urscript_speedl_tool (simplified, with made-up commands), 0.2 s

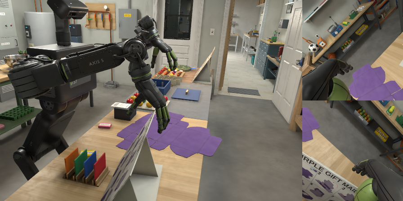R -10 307 661, -32 94 6, 93 33 -16, 94, tips 15 -8 124, 21 100 125, 4 102 125, -12 102 122, -28 102 104. L 60 225 1100, 1 100 -1, -87 1 49, 93, tips 15 5 125, 21 -102 125, 4 -104 125, -12 -103 122, -28 -102 103. Base. Camera 617, 1 34 94, 100 -3 0

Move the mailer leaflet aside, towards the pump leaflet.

right: speedl(in_tool([-0.004, 0.049, 0.097, 0.05, -0.02, -0.07]), a=5)
right: rq_move(35)
right: set_thumb([0.000, 0.016, -0.001])
right: set_index([0.000, -0.014, 0.000])
right: set_middle([0.000, -0.022, 0.000])
right: set_ring([0.000, -0.024, 0.000])
right: set_little([0.000, -0.010, 0.005])
left: speedl(in_tool([-0.142, 0.093, 0.140, 0.09, 0.07, 0.68]), a=5)
left: rq_move(20)
left: set_thumb([0.001, 0.002, -0.002])
left: set_index([0.000, 0.000, 0.000])
left: set_middle([0.000, 0.006, 0.000])
left: set_ring([0.000, 0.007, 0.000])
left: set_little([0.000, 0.000, 0.000])
set_base([0.000, 0.000, 0.00])
